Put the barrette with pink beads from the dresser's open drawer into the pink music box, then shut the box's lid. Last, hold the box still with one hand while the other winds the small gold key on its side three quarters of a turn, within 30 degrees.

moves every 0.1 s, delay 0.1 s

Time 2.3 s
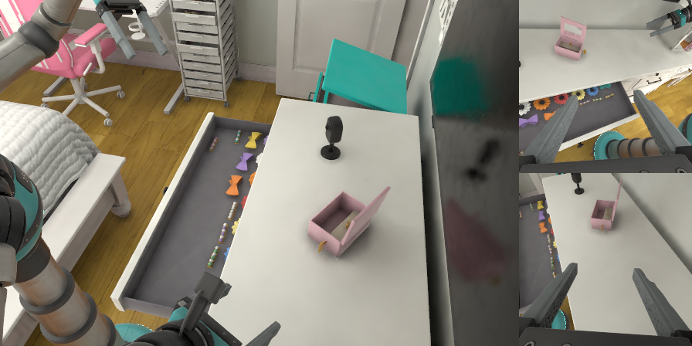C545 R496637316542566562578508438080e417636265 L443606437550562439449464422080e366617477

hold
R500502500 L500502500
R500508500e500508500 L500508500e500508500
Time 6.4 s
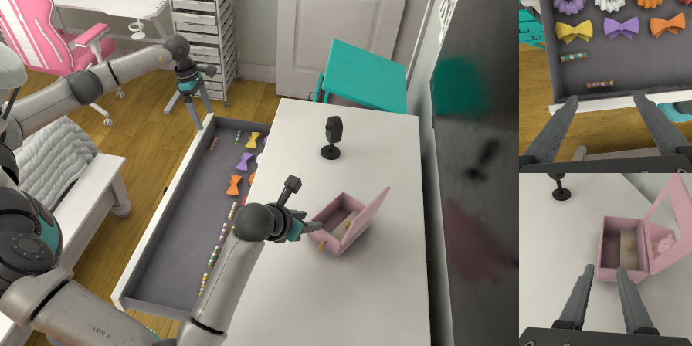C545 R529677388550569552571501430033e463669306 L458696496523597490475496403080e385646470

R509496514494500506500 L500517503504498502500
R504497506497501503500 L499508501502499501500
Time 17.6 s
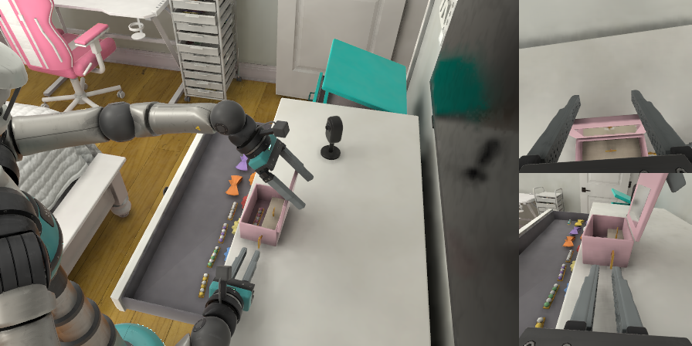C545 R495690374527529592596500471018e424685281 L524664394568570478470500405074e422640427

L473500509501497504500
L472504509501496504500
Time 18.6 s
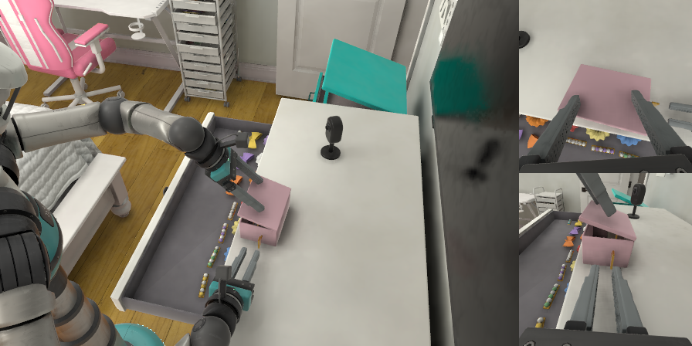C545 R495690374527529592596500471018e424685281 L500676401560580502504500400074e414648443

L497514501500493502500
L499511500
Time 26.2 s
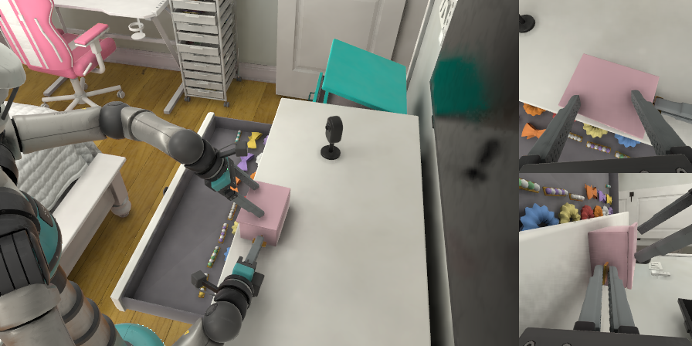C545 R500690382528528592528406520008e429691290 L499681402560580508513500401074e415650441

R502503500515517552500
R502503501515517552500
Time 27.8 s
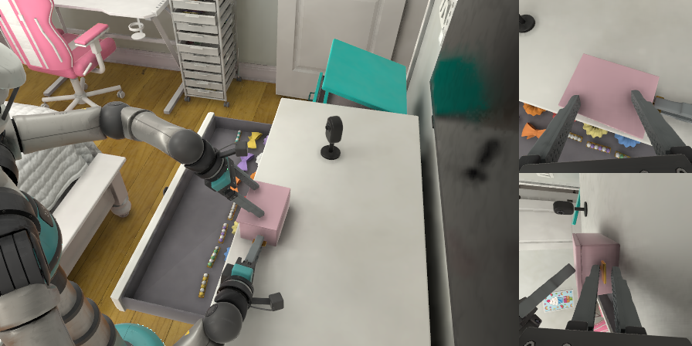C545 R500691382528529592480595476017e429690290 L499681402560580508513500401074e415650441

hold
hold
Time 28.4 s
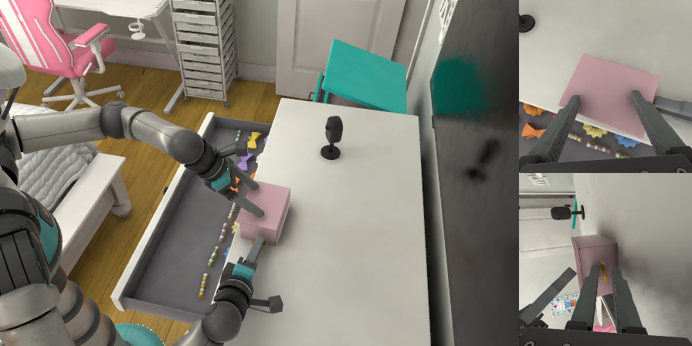C545 R500691381528530591477594477017e429690289 L499681402560580508513500401074e415650441

R495493480500500500540 L501511500500500502500
R494487478500500500540 L504511500
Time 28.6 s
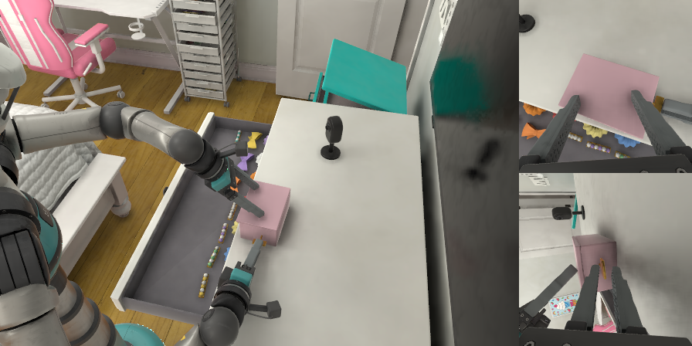C545 R498689376528529591477594477020e426689286 L499681402560580508513500401074e415650441

R495482479500500500540 L508511499500502501500
R498484484500500501540 L517511498500504499500
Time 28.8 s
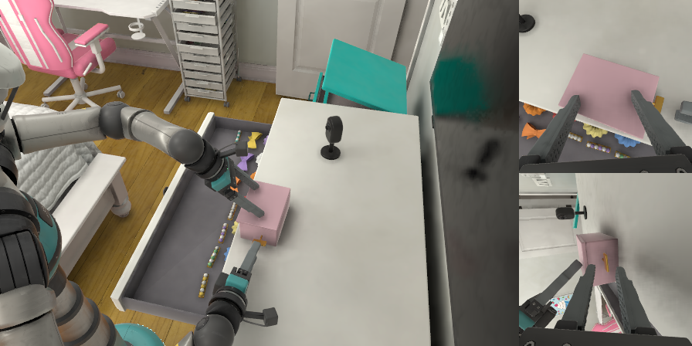C545 R497686372529529591477594477034e425688285 L499681402560580508513500401074e415650441

R500489491500500501540 L523511497500505498500
R500495496501500500533 L527511497500506497500
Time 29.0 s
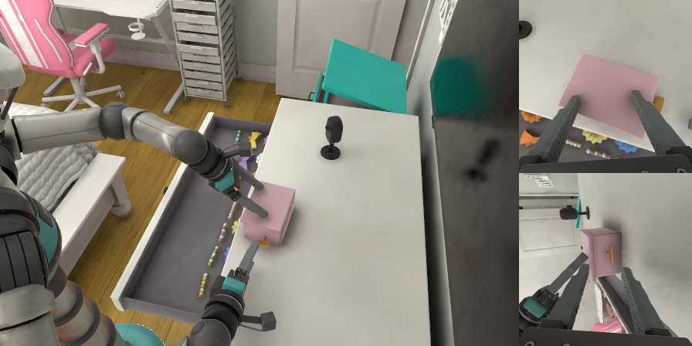C545 R496683369528530591476594477052e424686283 L503681401562579506510500400074e415650440

L528511497500507496500
L529511497500507495500
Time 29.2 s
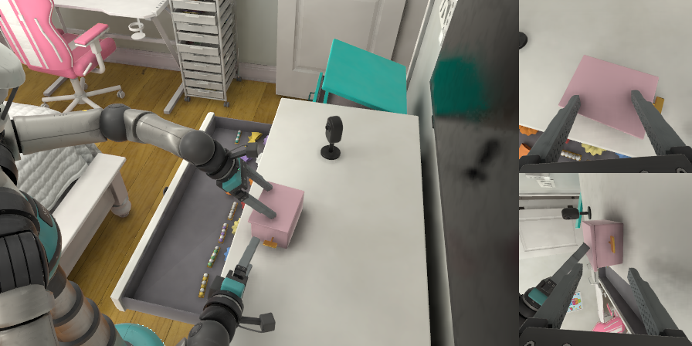C545 R496682368529529591477595477074e423686282 L509681400565576503504500400074e417650437

L529511497500507495500
L529511497500507494500
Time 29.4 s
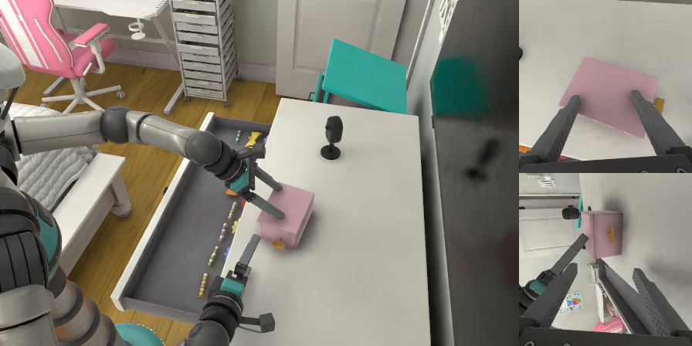C545 R496682368529529591477595477080e423686282 L513680400568573500500500400074e417650436

L529510497499506493500
L528511497499506492500
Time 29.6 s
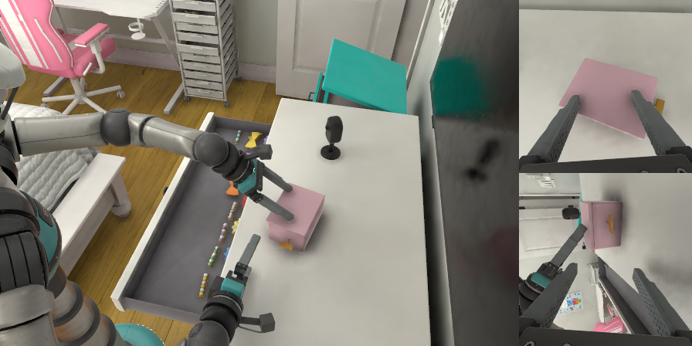C545 R496682368529529591477595477080e423686282 L519680399572569497495500400074e418650434

L527511498499506492500
L526511498499507492500
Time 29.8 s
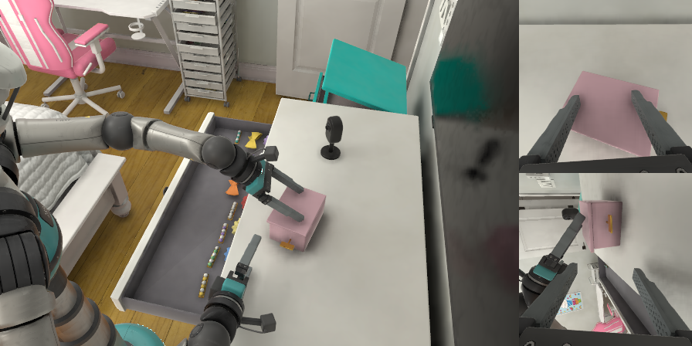C545 R496682368529529591477595477080e423686282 L527680398578562492490500401074e419651431

L526511498499506492500
R502501500 L525511498498506493500
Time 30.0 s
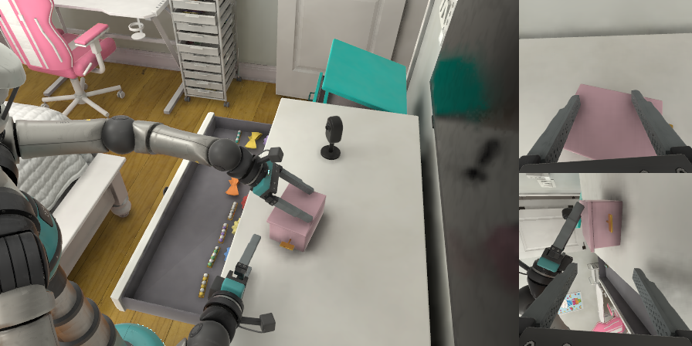C545 R496682369529529591477595477080e423686282 L531680397581557488486500401074e419652430

L522511499498505493500
L517511500498504495500
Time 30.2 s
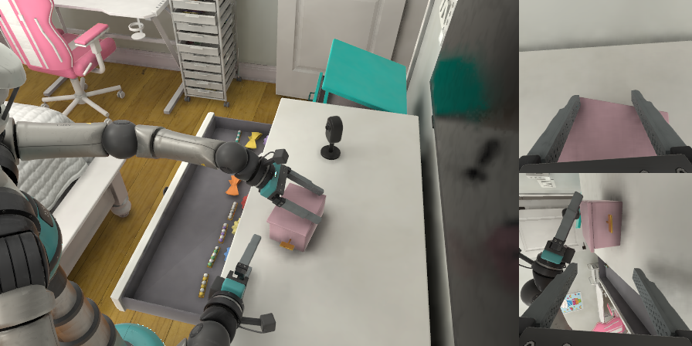C545 R496682368529529591477595477080e423686282 L537680396585549483480501402074e421652424

L511511501499502498500
hold
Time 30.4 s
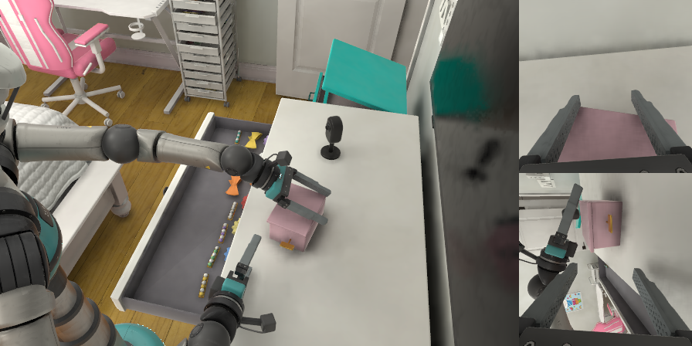C545 R496682368529529591477595477080e423686282 L539680396587546481478501402073e421652422

hold
L501509504498499502500
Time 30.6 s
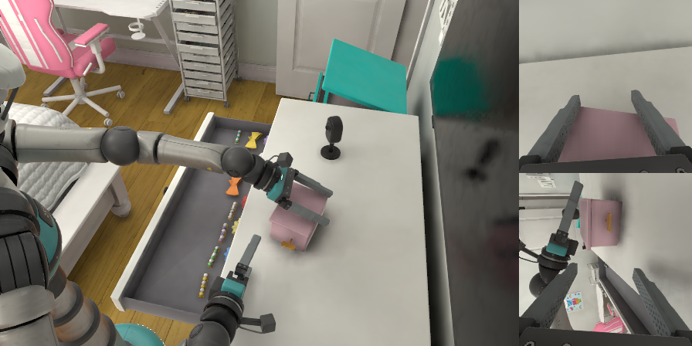C545 R496682368529529591477595477080e423686282 L540680395587546481478502402073e422652420

hold
hold
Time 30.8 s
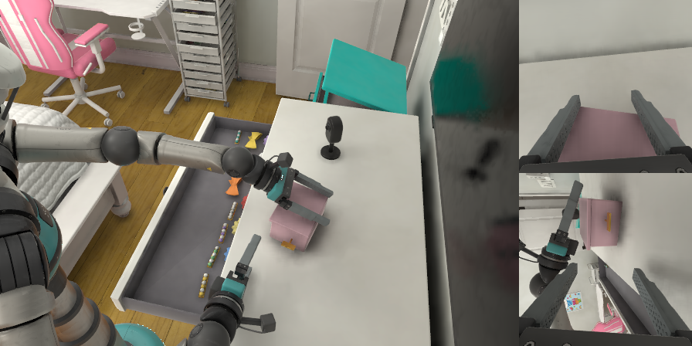C545 R496682368529529591477595477080e423686282 L540680395587545481478502402073e422652420

hold
hold
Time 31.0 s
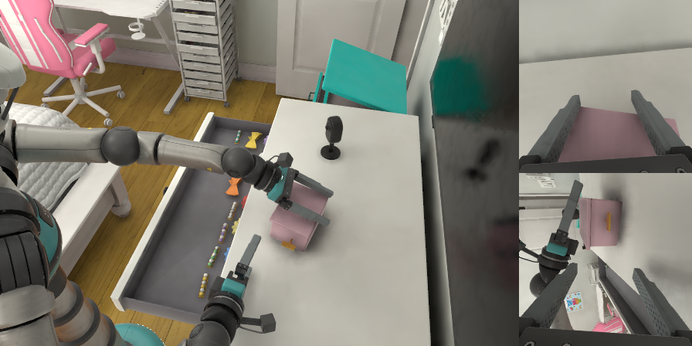C545 R496682368529529591477595477080e423686282 L540680395587545481478502402073e422652420

hold
R502500501
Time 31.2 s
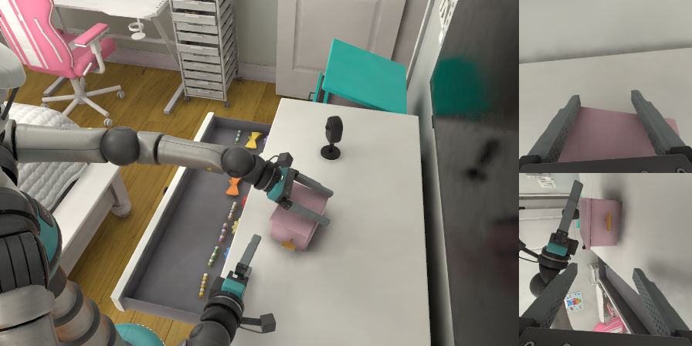C545 R496682368529529591477595477080e423686282 L540680395587545481478502402073e422652420

hold
hold
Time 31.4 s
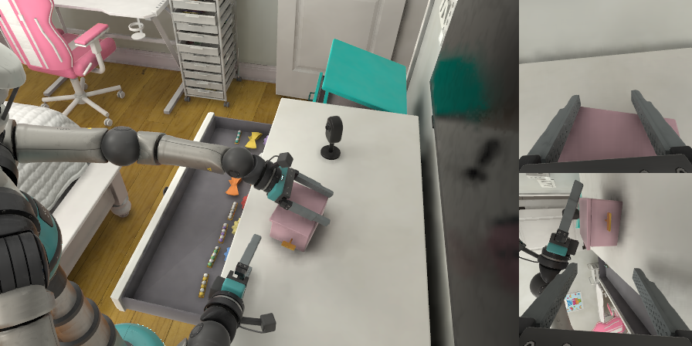C545 R496682368529529591477595477080e424686282 L540680395587545481478502402073e422652420

hold
L499509505
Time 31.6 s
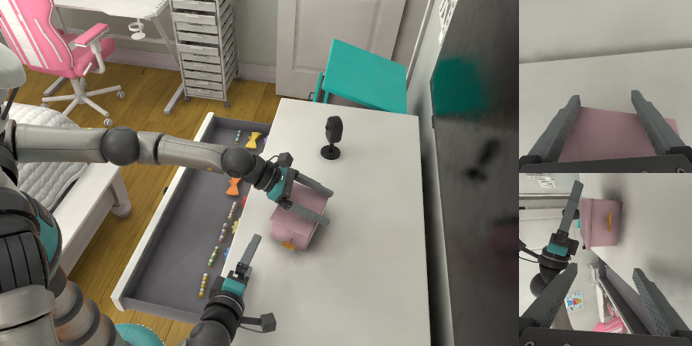C545 R496682369529529591477595477080e424686282 L540680395587545481478502402073e422652420

L499508505
L499505505
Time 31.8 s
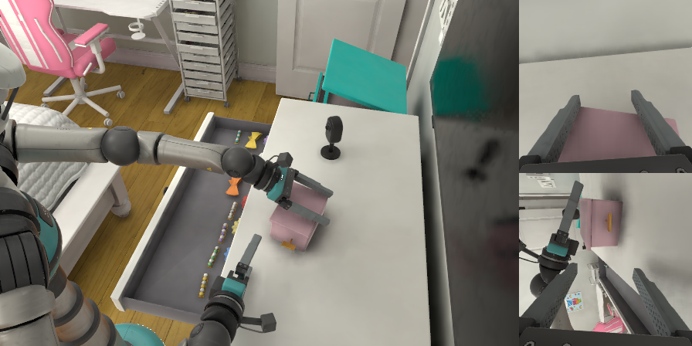C545 R496682369529529591477595477080e424686282 L540680395587545481478501402073e422652421

L498503506
L497499507499500502500
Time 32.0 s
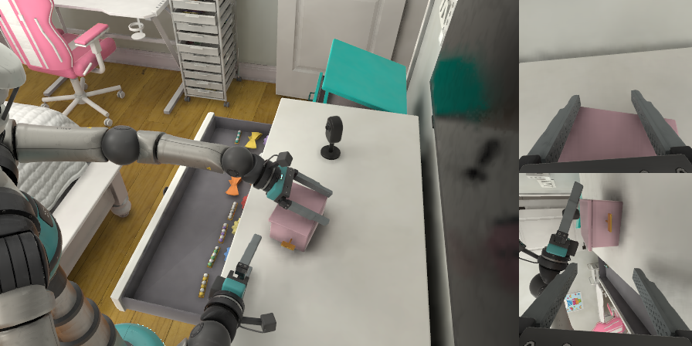C545 R496682368529529591477595477080e424686282 L540680396587546482479501402074e422652422

L493493506
L484489507500501501500
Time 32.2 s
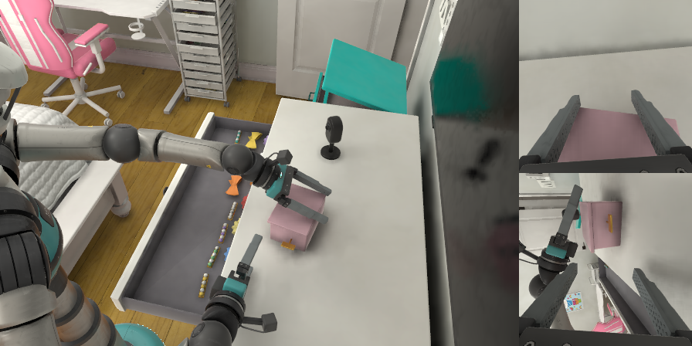C545 R497682369528529591477595477080e424686282 L538679398586547481479500402074e421653425

L476488508500503501500
L466491511500506501500
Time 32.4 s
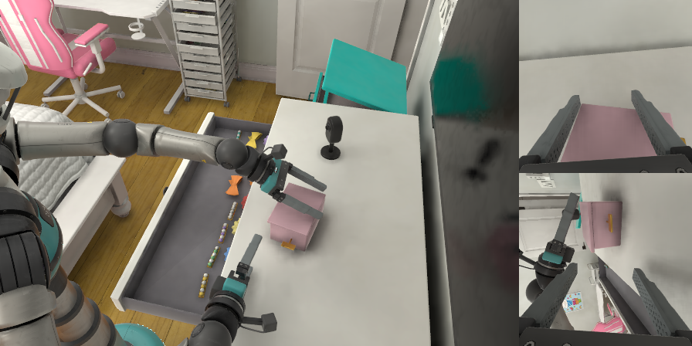C545 R496682369528529591477595477080e424686282 L535677399586547480477500403074e420653428

L457493511500508501500
L451498511500509501500
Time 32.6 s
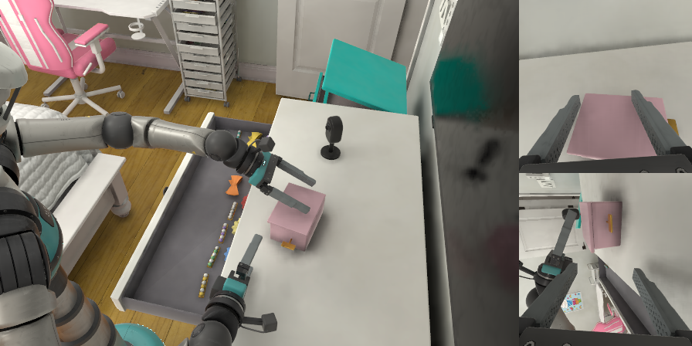C545 R497682369528529591477595477080e424686282 L527676401584548476473500404074e415655437

L452503511500509502500
L460513510500507502500
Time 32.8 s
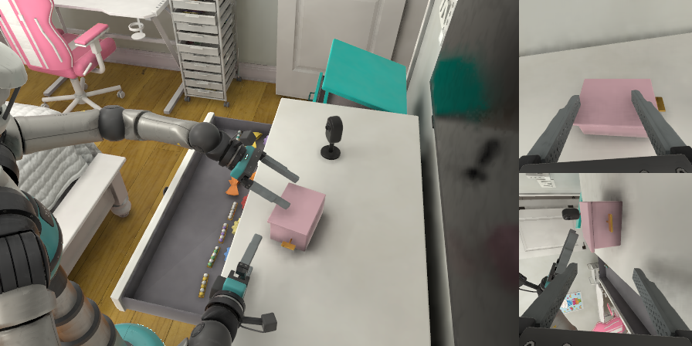C545 R496682369528529591477595477080e424686282 L514676404582549470466500406074e405658451

L470521508500505501500
L483528503500503500500
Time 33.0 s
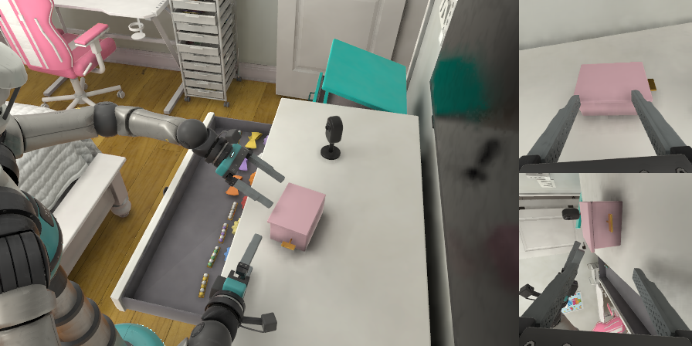C545 R496682369528529591477595477080e424686282 L507680406580550467462500407074e399661456

L496530500
L506526496
